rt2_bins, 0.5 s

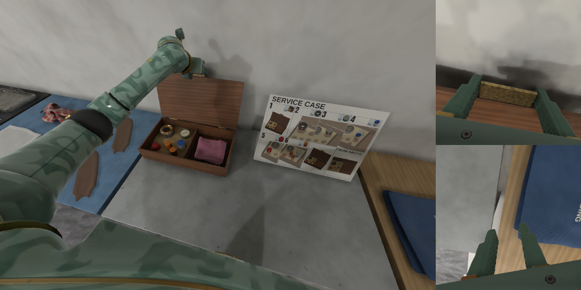R 321 -548 151, -1 0 -100, 40 -92 -1, 29. L 722 263 314, 82 0 -58, 0 -100 -1, 70. Base. Head 14 52. Camera 132 19 609, 60 16 -78, 25 -97 0

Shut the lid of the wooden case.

0 128 128 128 128 128 128 187 81 128 134 127 138 128 101 128 128 128 128 128
